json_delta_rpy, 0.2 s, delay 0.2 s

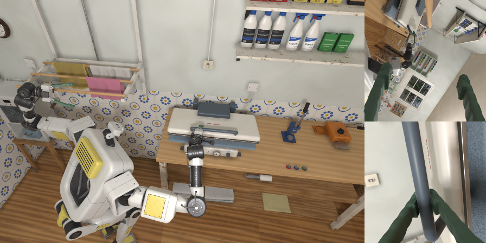R 739 -200 1123, 73 59 -34, -24 -25 -94, 8. L 121 280 1387, 79 -59 -15, 32 19 93, 124. Camera -33 -965 2213, 45 57 -69, 79 -61 1

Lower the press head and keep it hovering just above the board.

{"right": {"position": {"x": -0.9, "y": 0.0, "z": 0.0}, "rotation": {"roll": -0.2, "pitch": -0.1, "yaw": 0.0}, "grip": 0.39}}
